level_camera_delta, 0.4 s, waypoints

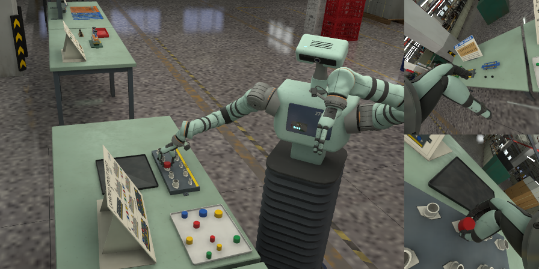R -125 1009 1706, 1 100 0, -100 1 -3, 26, tips 13 16 104, 19 54 105, 3 55 106. L 386 571 1121, 0 100 0, 45 0 89, 81, tips 13 10 103, 18 -89 104, 3 -90 105. Base. Camera 1056, 2 44 90, 100 -4 0

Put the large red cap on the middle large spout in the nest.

R499502503501603501486t503518496i499490497m501492498 L499500500500500500500 B500500500
